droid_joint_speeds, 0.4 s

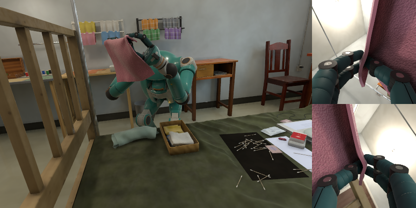R joints 101 26 -36 105 -65 -79 51, 643 -79 622, 69 -33 64, -58 27 77, 0, tips 0 -8 147, 12 6 147, -12 6 148. L joints 97 17 13 81 92 -29 -61, 764 72 624, 55 -54 64, 44 -46 -77, 0, tips 0 7 147, 12 -7 148, -12 -7 147. Torso joints 171. Base. Camera 1448 365 597, -91 -27 -32, -27 96 -6

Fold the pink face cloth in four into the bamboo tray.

[0.00, 0.00, 0.00, 0.00, 0.00, 0.00, 0.00, 1.00, 0.000, 0.000, 0.000, 0.000, 0.000, 0.000, 0.000, 0.000, 0.000, 0.00, 0.00, 0.00, 0.00, 0.00, 0.00, 0.00, 1.00, 0.000, 0.000, 0.000, 0.000, 0.000, 0.000, 0.000, 0.000, 0.000, 0.000, 0.000, 0.000, 0.594]
